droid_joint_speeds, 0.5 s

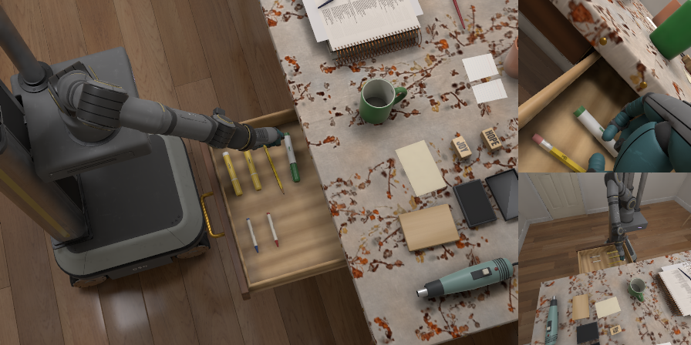R joints 73 37 44 122 -165 2 125, 458 -168 690, 3 1 -100, 100 -4 3, 8, tips 15 25 91, 15 54 91, 5 37 62. Torso joints 391. Camera 307 -861 2372, 6 35 -94, 96 -27 -4

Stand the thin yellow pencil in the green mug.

[-0.01, 0.04, -0.01, -0.04, 0.04, -0.05, -0.16, 0.89, 0.000, 0.000, 0.000, 0.000, 0.000, 0.000, 0.000, 0.000, 0.000, 0.000]
